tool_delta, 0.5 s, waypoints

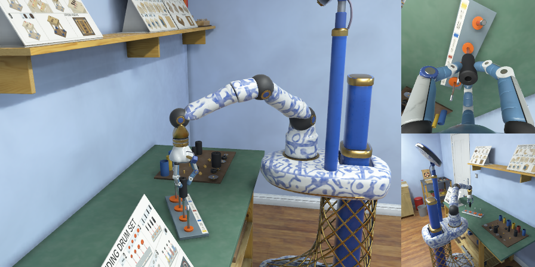R -85 601 1402, 1 100 -1, -100 1 -8, 25, tips 0 -20 146, 18 10 146, -17 10 145. Base. Camera 772, -1 28 96, 100 3 0

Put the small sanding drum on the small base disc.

R499500542500500500485t500520489i474486483m524486485
